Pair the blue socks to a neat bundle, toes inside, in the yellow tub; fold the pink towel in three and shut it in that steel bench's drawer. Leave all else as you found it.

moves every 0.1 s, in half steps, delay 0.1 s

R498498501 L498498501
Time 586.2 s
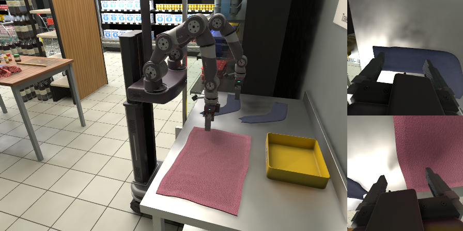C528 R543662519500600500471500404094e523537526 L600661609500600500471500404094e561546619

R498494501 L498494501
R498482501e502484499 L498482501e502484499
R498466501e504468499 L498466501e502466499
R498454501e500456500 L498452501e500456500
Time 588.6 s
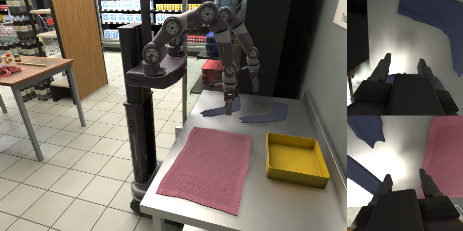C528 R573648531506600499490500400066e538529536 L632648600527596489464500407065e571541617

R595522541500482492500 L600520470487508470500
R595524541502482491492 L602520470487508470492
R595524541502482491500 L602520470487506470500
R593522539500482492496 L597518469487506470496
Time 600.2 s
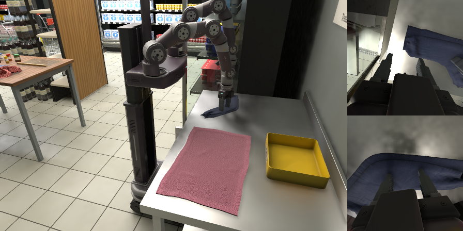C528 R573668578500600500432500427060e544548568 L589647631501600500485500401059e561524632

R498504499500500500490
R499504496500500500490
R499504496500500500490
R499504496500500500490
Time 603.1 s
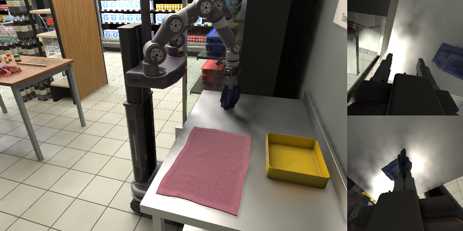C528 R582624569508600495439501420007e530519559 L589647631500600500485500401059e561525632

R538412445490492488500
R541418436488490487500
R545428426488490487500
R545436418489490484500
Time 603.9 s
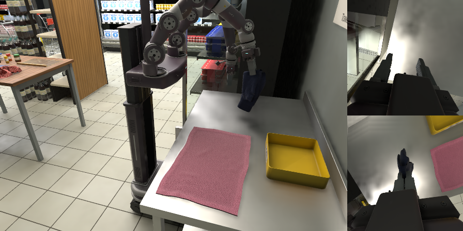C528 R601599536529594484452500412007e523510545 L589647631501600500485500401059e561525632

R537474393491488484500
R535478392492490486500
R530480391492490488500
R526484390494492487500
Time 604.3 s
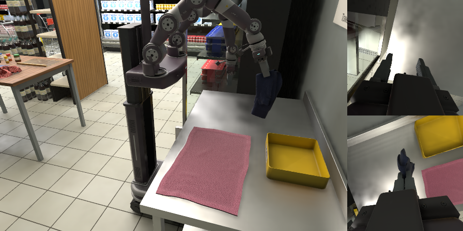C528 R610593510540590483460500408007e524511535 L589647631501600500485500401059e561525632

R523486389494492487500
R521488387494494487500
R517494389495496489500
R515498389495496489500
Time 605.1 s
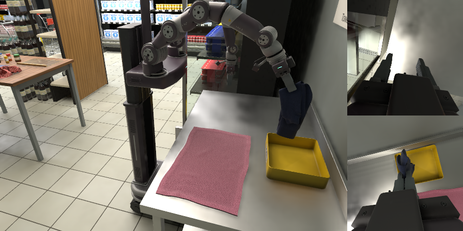C528 R616593464552583481466500406007e529526510 L589647631501600500485500401059e561524632

R498522402
R498522415498500494500
R497520432498500494500
R496516445
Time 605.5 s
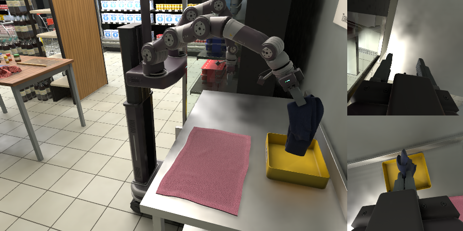C528 R616599443555581480466500406007e530539499 L589646631501600500485500401059e561524632

R496512457497500497500
R496508472
R497504488
hold
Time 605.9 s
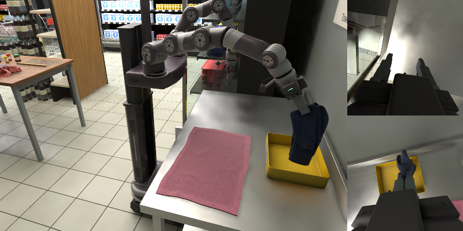C528 R616601438556580480466500406007e531546495 L589646631501600500485500401059e561524632

hold
hold
hold
hold
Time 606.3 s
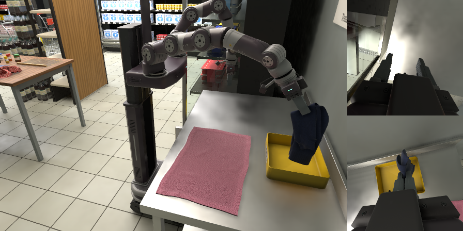C528 R616601438556580479465500406007e531546495 L589647631501600500485500401059e561524632

R497498505
hold
hold
hold
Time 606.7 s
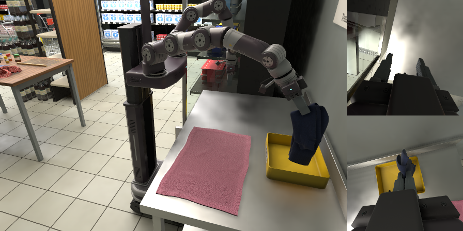C528 R616601438556580479465500406007e531546495 L589647631501600500485500401059e561524632

hold
hold
R499512511
R502528520
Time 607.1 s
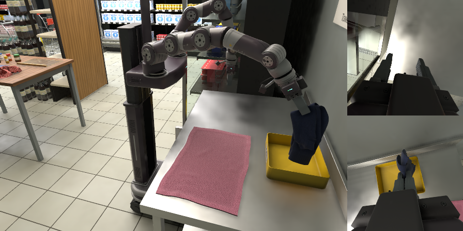C528 R616602439556580479466500406007e531545495 L589646631501600500485500401059e561524632

R508542533
R511552545
R515558556
R517558566
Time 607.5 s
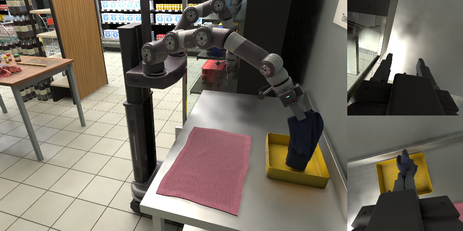C528 R619615450556580479465500406007e533545499 L589647631501600500485500401059e561524632

R519558570
R519556570
R518552568
R517548564e526514526 Le500502500
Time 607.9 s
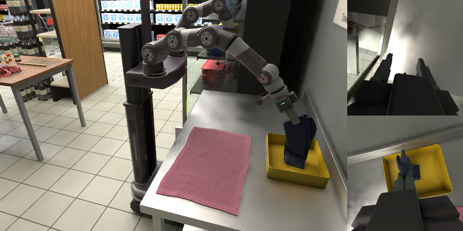C528 R623627463556580479465500406007e538547506 L589647631501600500485500401059e561524632

R515552556
R511558543
R499560504
R488556468
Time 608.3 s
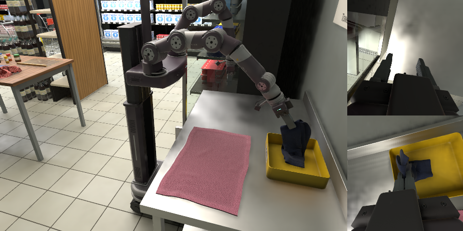C528 R625641470556580479465500406007e542553509 L589647631500600500485500401059e561525632

R481554449
R479550444
R479548444
R480546447
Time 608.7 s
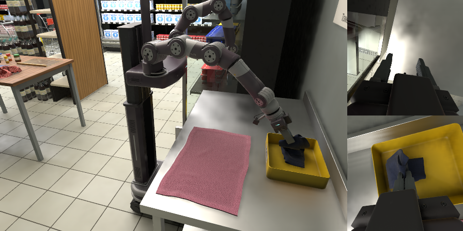C528 R622652459556580480466500406007e540567502 L589646631501600500485500401059e561525632

R483536457e491540484 Le510498499
R487524470
R490514486
hold
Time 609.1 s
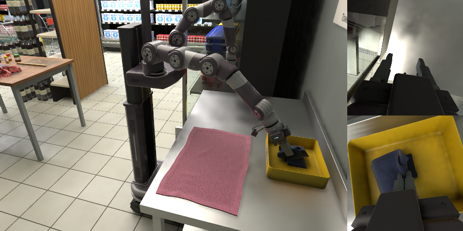C528 R620658452556580480466500406007e539575498 L589646631501600500485500401059e562524632

R496496501
hold
hold
R498500499500500500505 L498498501500498500500
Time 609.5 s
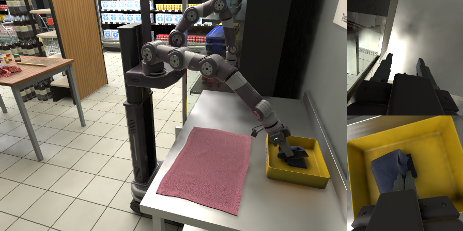C528 R620658452556580479466500406007e538575498 L589647631501600500485500401059e562524632

R496502495500500500515 L496498501500494500500
R493500492 L496500501500488500500
R492496486500500500510 L495500504500482500500
R489490476 L495500504500476500500
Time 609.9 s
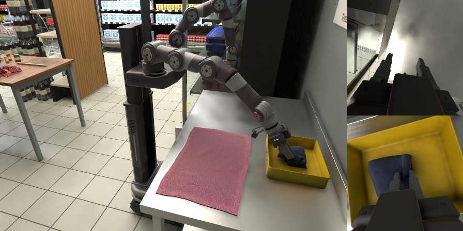C528 R619659449556581480466500406032e538578497 L588647631500600500496500400059e562524632

R485478469499500498507 L493500504500470500500
R483454478 L492500502500466500500
R478436490500500500505 L493500504500466500503
R471430500 L493500504500466500500
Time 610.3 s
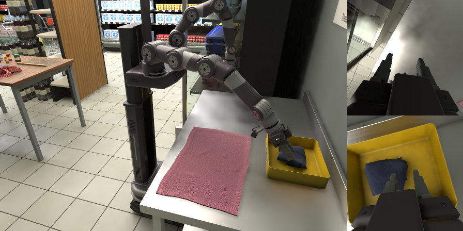C528 R616650444556580479466500406044e536569494 L587647632500600500518500402062e562524633

R463434503501500502500 L493500504498464501508
R449450503502502506500 L493500504498464501500
R434466501505506511500 L491500505499466504509
R419476501508508521500 L490500503496466507500
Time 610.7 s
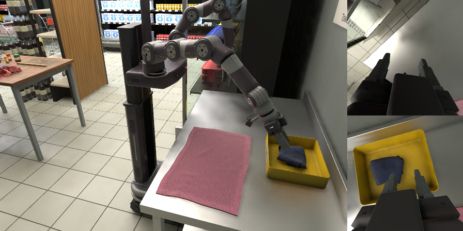C528 R606639444553582479463500407044e532551493 L586647632499600499544500410079e562524633

R407482503512510528500 L490500501493468511507
R401486504513514531500 L492498500493472511500
R401490504515514531500 L492498500493476511505
R401494504515514531500 L492500500490478509500
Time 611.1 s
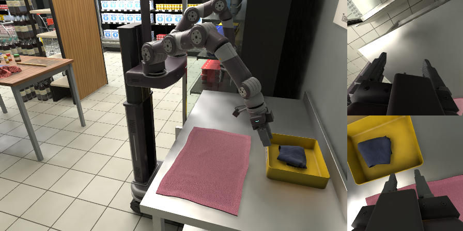C528 R585636444533593484455500411044e526540492 L584647632491599493563500423091e563525636

R406498505515514531500 L494500500490480509503
R422498504514512525500 L494500502492484509500
R445500504512508519500 L496498501495488506500
R470500503 L498498501
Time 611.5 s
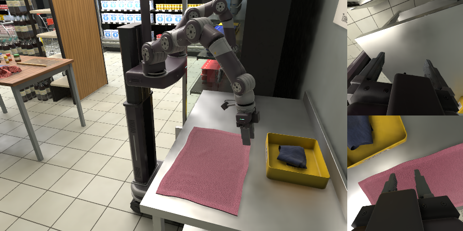C528 R569636445515599492448500415044e522537491 L583648632487598486573500431094e564527639

R488500501 L498498501498500501500
hold
hold
hold
hold
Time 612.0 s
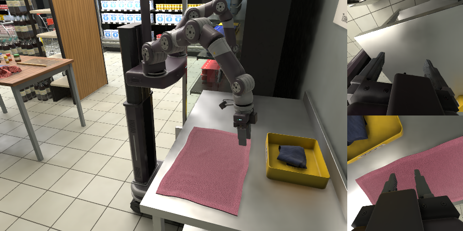C528 R568636445513599492448500415044e522538490 L583648632487598485573500431094e564527639

L499500502
L499500504
hold
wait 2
B499498501
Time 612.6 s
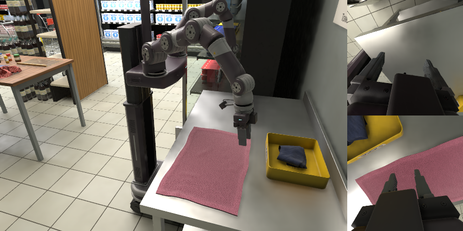C528 R568636445513599492448500415044e522538490 L583648632487598485573500431094e564527639

B497492505
B494484510
B490476515
B487468519
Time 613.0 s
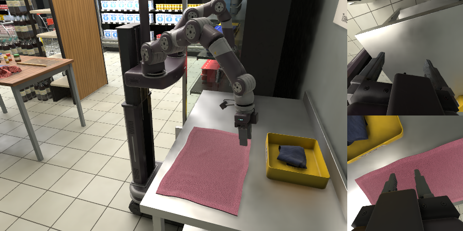C528 R568636443513599492450500413044e521537486 L578648631487598485575500434094e558527636

B484460524
B482454528
B481449531
B479444534
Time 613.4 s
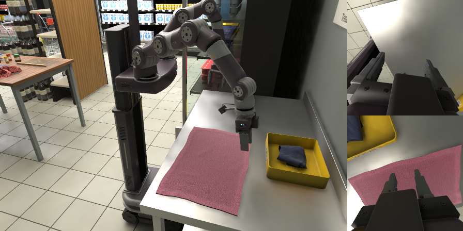C528 R567636433514599494459500409044e517537474 L559648621488598484581500441094e542527627

B477440537
B477437538
R496498498 B476436538
B476436538
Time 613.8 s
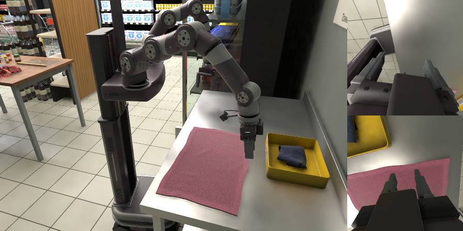C528 R567636422515599495468500405044e513538456 L540648608490598483586500450094e520527611

B476437538
B477439537
L498500502 B479443535
L498500502 B480447533
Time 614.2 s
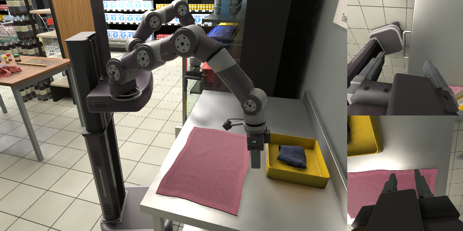C528 R569636411515599497479500402044e511538438 L521648592492598482592500460094e501527593

B482452530
B484458526
B486465521
B489473516
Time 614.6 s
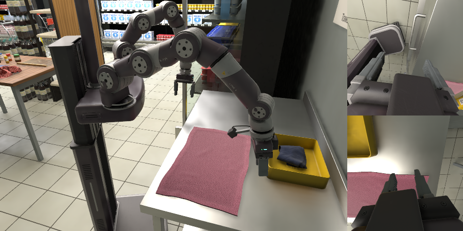C528 R572636403515599499487500401044e511538426 L509648580494598481595500467094e488527579

B492481512
B496489507
hold
hold
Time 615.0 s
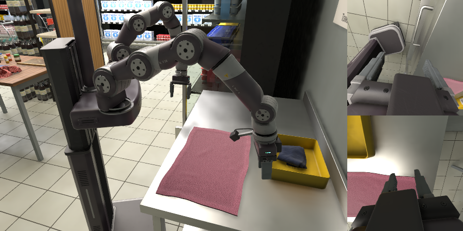C528 R573636401515599499490500401044e512538422 L505648577494598481595500470094e485527575

hold
hold
hold
hold
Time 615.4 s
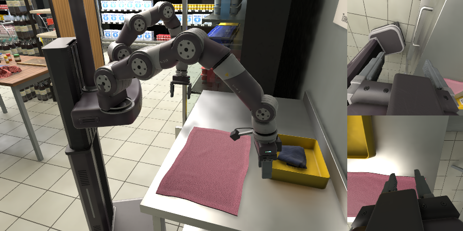C528 R572636401515599499490500401044e512537422 L505648577494598481595500470094e485527575

hold
hold
L499520508496500497500
L500542514491498494500
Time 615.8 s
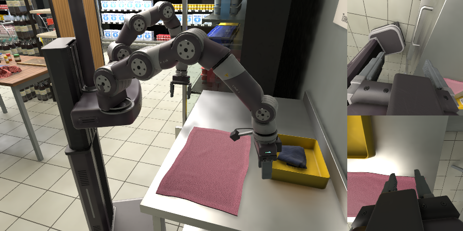C528 R573636401515599499490500401044e512538422 L505651578495598479595498470094e485528576

L503566519485496492500
L504584523483494489500
L505594521482494487500
L505594517484496487500
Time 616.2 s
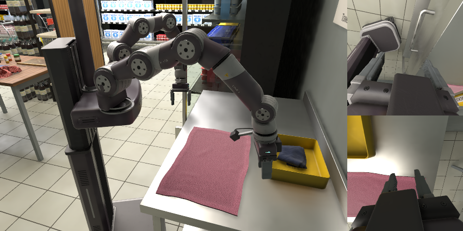C528 R573636401515599499490500401044e512537422 L507667581502595468596489474094e487546587

L504594511485496490500
L503594507489496494500
L500586500492496497500
L501572494496498497500
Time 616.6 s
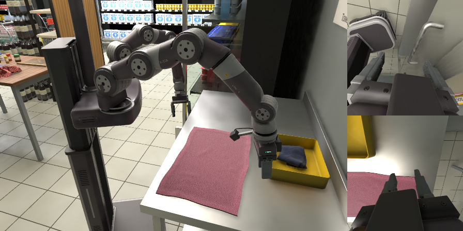C528 R572636401515599499490500401044e512537422 L507688583507591459596482478094e487569593

L503564482
L504556472498500500500
L504540474
L503526478
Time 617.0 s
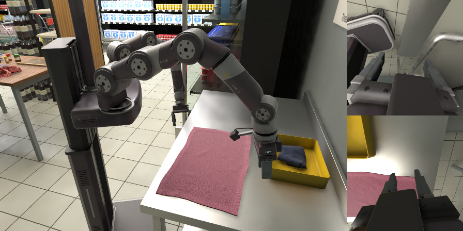C528 R573636401515599499490500401044e512537422 L508700578507590457596482478094e489581591

L500512488
L498502498
hold
hold
L479500505
